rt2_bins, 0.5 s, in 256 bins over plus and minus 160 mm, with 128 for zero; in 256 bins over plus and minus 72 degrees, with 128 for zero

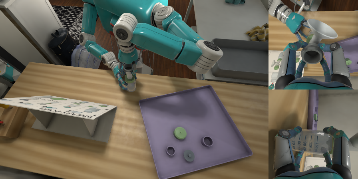R 359 280 52, 19 97 -15, 73 -3 69, 76, tips 0 -47 123, 43 0 123, 0 42 122, -46 0 122. L 357 283 184, 1 -1 -100, -97 25 -1, 41, tips 0 25 122, 28 0 122, 0 -29 122, -25 0 121. Base. Camera 629 558 663, -36 -33 -87, -63 77 -3

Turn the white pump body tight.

0 131 128 130 127 129 124 132 128 128 128 129 128 128 129 129 129 127 128 128 129 129 130 128 127 129 203 128 128 128 128 128 128 128 128 128 128 128 129 128 128 128
